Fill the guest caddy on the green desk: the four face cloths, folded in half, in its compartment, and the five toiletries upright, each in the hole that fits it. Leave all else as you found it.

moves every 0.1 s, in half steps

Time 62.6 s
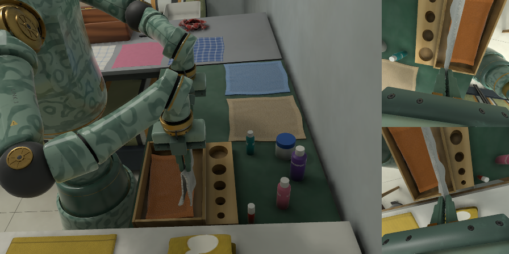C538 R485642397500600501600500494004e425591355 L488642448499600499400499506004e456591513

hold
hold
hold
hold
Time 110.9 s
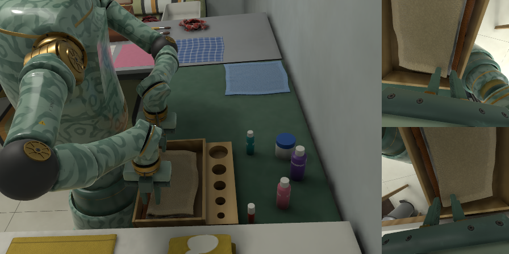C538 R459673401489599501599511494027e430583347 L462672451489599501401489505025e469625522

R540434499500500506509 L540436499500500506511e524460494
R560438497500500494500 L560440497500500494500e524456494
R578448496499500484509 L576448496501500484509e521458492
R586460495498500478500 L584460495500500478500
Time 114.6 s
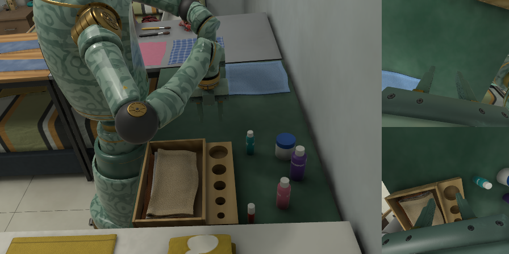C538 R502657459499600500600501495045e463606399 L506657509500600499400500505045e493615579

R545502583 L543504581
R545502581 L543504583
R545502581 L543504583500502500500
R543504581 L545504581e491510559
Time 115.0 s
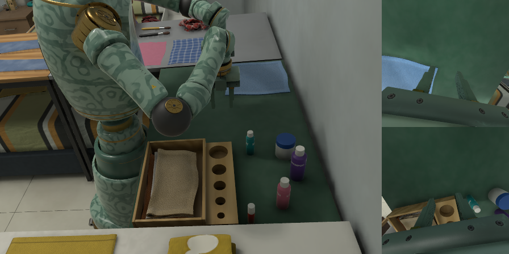C538 R513658478499600500600501494045e480615413 L516658528500600499400500506045e492616594

R543504581 L544504579e488510551
R545504581 L544504579502500500500e488506549
R544504579 L544506579e490504547
R544506577 L544508579e487506543
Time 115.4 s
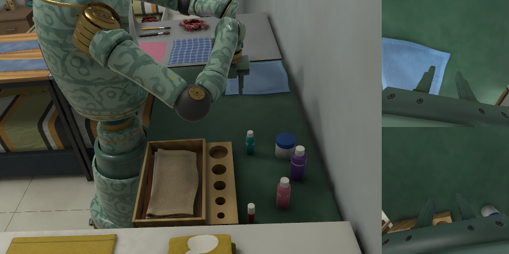C538 R522659493499600499600501494045e492618430 L525659543500600499400500506045e490618605

R546508577 L544510577
R546512577 L546514577
R544518575 L546518577
R546520575 L546520575500500500500
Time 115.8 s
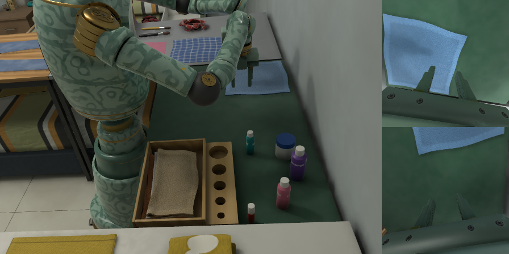C538 R532661510499600499600501494045e499620447 L535662560500600499400500506045e487619613

R546524575e509518592 L544524575
R546526575 L546526575
R546530575 L546528575
R548532574502502498500 L546530573
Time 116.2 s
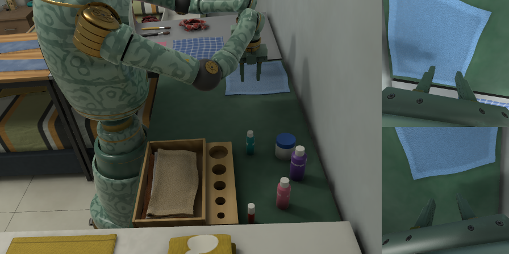C538 R543668528499600499600501494045e501622468 L546668578499600499400499506045e485620616

R548534572 L546532573
R548534570 L546532571
R541528557 L539526557
R529520540 L529518540
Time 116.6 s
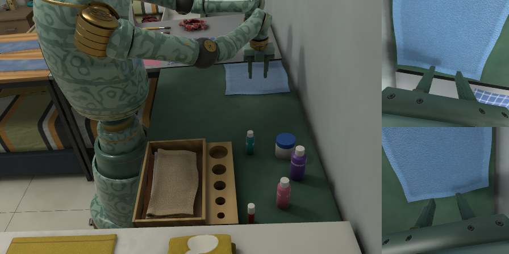C538 R552674542499600499600501493045e501616489 L555675592499600499400499506045e486619614

R516512519 L516508519
hold
L500498498502500500500
hold
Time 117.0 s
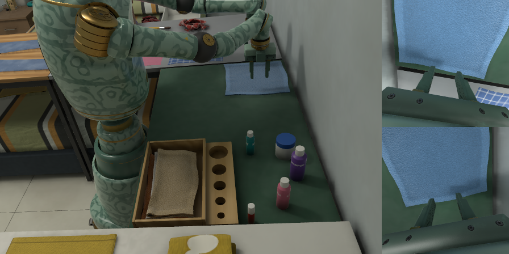C538 R553675543500600500600500493045e500613494 L556675593499600500400499506045e486619613

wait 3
R500498498 L500498498
L500496496
R500500498
hold
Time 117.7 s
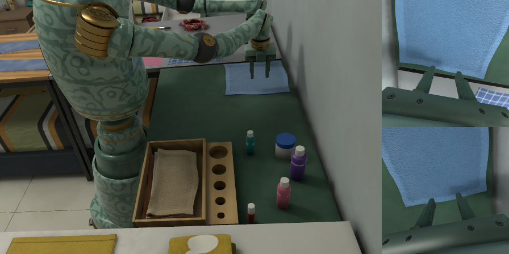C538 R553675543500600500600500493045e500613494 L556675593499600500400499506045e487619613

hold
hold
R490512497500498500500 L498510500
R484526495 L496520500500500498500
R486536495 L496532498
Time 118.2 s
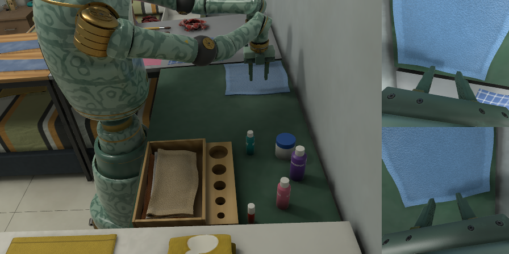C538 R552678542500600500600500494045e500616492 L556677593500600500400500506045e486619613

R494538498 L498536500
R498538500 L498538500
R500534502 L498534500
R500526500 L498526500
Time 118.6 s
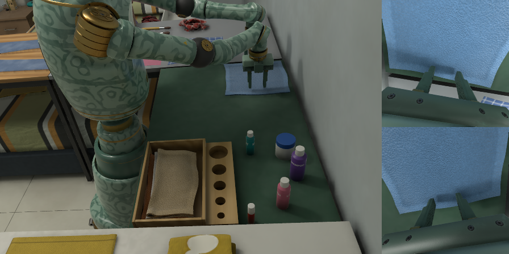C538 R551686542500600500600500494045e498617495 L556685593500600500400500506045e486622611

R498518500 L500518500
R498514500 L500512500
R500508500 L500508500
R500504500 L498506500
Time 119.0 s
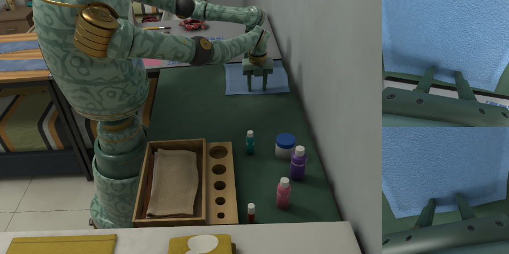C538 R551689542500600500600500494045e497617497 L556688593500600500400500506045e486622609

hold
hold
hold
R500502500500500500490 L500504500500500500492
R500502500500500500490
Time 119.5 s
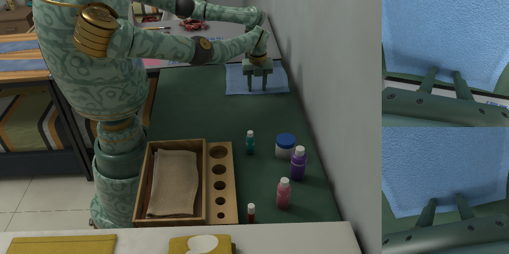C538 R551689542500600500600500494043e497617497 L556688593501600500400501506038e486622609

hold
R500502500500500500503 L498504500
R500502500500500500495 L498504500500500500493
hold
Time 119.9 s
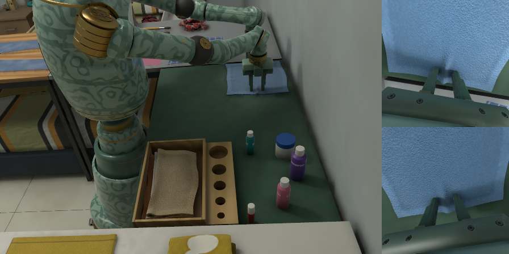C538 R551689542500600500600500494031e497617497 L556688593501600500400501506030e486622609

hold
hold
R500502498500500500493 L498506500498498502493
hold
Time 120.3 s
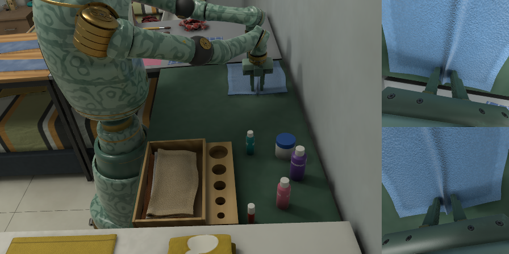C538 R551689542500600500600500494024e497617497 L556688593500600500400500506024e486622609

L498504500500500500500
hold
R500502498500500500493 L498506500500500500493
hold
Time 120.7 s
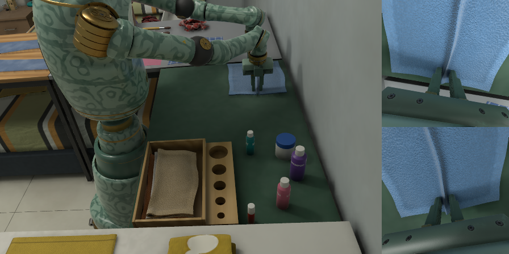C538 R551689542500600500600500494018e497617497 L556688593501600500400501506018e486623609

hold
hold
R500502500498500500493 L498504500500500502493
hold
hold
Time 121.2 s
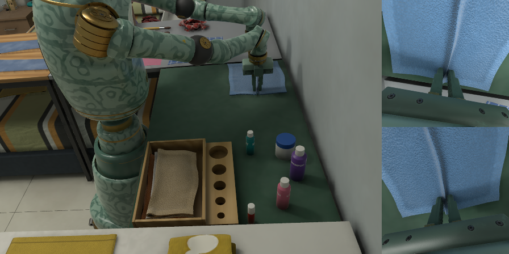C538 R551689542500600500600500494011e497617497 L556688593500600500400500506011e486622609

hold
R500502498500500500496 L498504500500500500496
hold
hold
